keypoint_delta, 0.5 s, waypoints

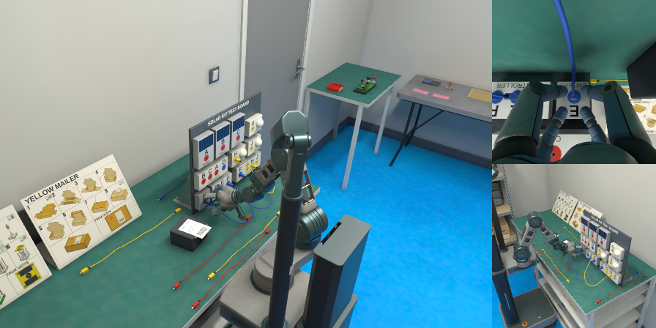R -105 1129 1465, -68 56 48, -73 -59 -35, 40, tips 0 -28 157, 28 0 158, 0 30 158, -30 0 157. Base. Camera 1214, 2 53 85, 100 -4 0

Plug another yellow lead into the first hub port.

R508433478523529479509533478t500500500i500500500m500500499r500500500 B500500500
